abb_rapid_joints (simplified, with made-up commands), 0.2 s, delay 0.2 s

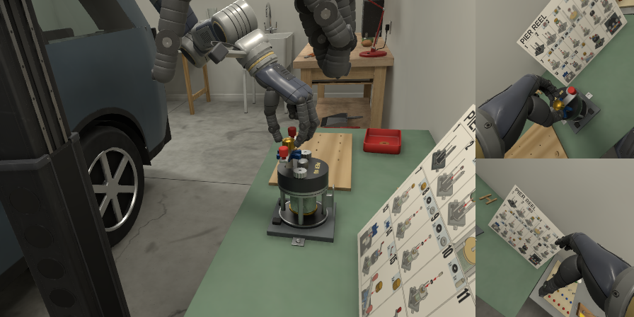R joints 93 49 -53 120 60 -100 1, 368 -392 1248, 0 0 -100, 100 0 0, 96, tips 15 -12 123, 21 106 124, 4 106 125, -13 107 122, -28 104 102. L joints 36 32 -93 103 10 -68 38, 414 -15 1039, 0 -1 -100, -89 46 0, 28, tips 15 -25 124, 24 -68 125, 6 -68 125, -10 -41 65, -22 -40 58. Torso joints 817. Base. Camera 387 -644 1288, -11 90 -42, 99 8 -8
T_ROB_R: MoveAbsJ [92.5,49.0,-52.7,120.5,60.5,-99.7,0.6], v10, fine, tool0;
T_ROB_R: g_MoveTo 96.0;
T_ROB_R: Set_thumb [14.9,-12.0,123.1];
T_ROB_R: Set_index [21.1,105.6,124.2];
T_ROB_R: Set_middle [3.9,106.3,125.3];
T_ROB_R: Set_ring [-12.6,106.7,121.6];
T_ROB_R: Set_little [-28.2,104.4,102.2];
T_ROB_L: MoveAbsJ [36.3,31.9,-93.4,102.6,10.4,-68.5,38.4], v10, fine, tool0;
T_ROB_L: g_MoveTo 28.1;
T_ROB_L: Set_thumb [14.7,-25.2,124.2];
T_ROB_L: Set_index [23.7,-68.4,125.1];
T_ROB_L: Set_middle [5.9,-68.0,124.9];
T_ROB_L: Set_ring [-9.9,-41.0,65.4];
T_ROB_L: Set_little [-22.0,-39.7,58.1];
Set_torso [817.0];
Set_base [0.0,0.0,0.0];

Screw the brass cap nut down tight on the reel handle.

T_ROB_R: MoveAbsJ [92.4,49.0,-52.8,120.4,60.4,-99.6,0.7], v10, fine, tool0;
T_ROB_L: MoveAbsJ [3.2,28.0,-70.5,92.3,-10.9,-100.4,85.5], v800, fine, tool0;
T_ROB_L: g_MoveTo 28.2;
T_ROB_L: Set_thumb [14.6,-25.2,124.2];
T_ROB_L: Set_index [23.8,-68.8,125.4];
T_ROB_L: Set_middle [5.9,-68.1,124.8];
T_ROB_L: Set_ring [-9.9,-40.1,66.0];
T_ROB_L: Set_little [-21.9,-39.7,58.7];
Set_base [0.0,0.1,0.0];
